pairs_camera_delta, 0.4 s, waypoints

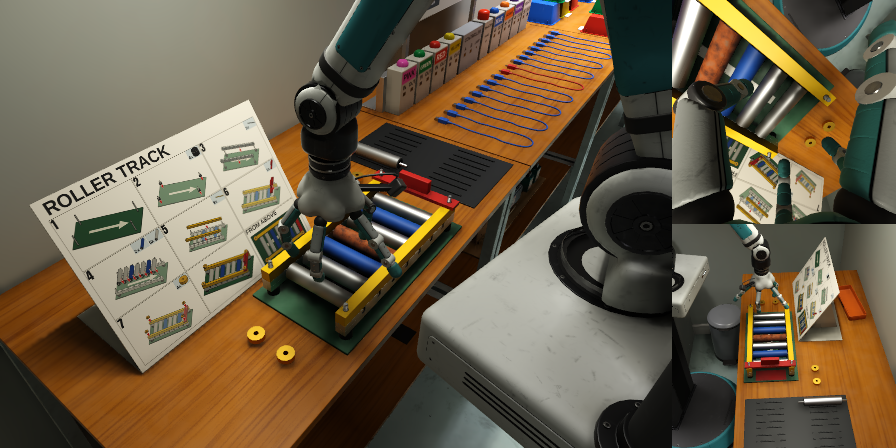R -7 39 799, 1 78 62, -80 38 -46, 109, tips 0 -67 147, 112 -36 129, 35 49 147, -35 49 147, -113 -37 129. Base. Camera 662, -1 -78 -63

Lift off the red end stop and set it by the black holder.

position x=+29 y=-26 z=+35 rotation rx=+0.3 ry=-0.1 rz=-0.3 grip=-31 thumb thumb_x=+0 thumb_y=+13 thumb_z=+0 index index_x=+0 index_y=+0 index_z=+0 middle middle_x=-11 middle_y=-15 middle_z=+0 ring ring_x=+11 ring_y=-16 ring_z=+0 little little_x=+0 little_y=+0 little_z=+0 | base forward=+0 left=+1 turn_left=+0.0
